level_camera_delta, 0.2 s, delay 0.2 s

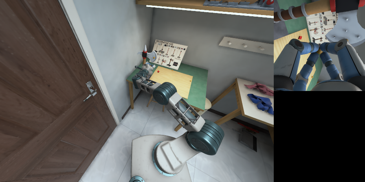R 130 528 752, 37 27 89, 82 -54 -17, 12, tips 0 -15 157, 15 0 157, 0 16 157, -15 0 157. Base. Camera 771, 0 77 64, 100 0 0

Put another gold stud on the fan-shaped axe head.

R500472525538517511488t500501500i497500499m500497499r503500499 B500500500
